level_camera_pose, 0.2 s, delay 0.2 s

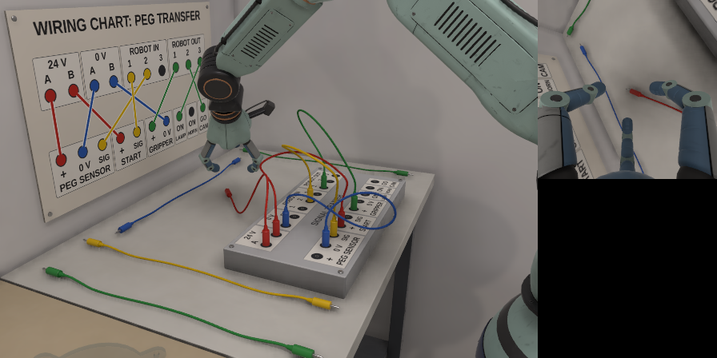R -78 341 1014, 3 82 58, -5 58 -82, 70, tips 0 -42 144, 37 22 144, -37 22 145. Base. Camera 436, 0 36 93, 100 1 0
R481585504503582558495558418070t500500500i500500500m500500500 B500500500

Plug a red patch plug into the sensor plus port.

R478597508487582556519558420034t500515488i482490488m518490488
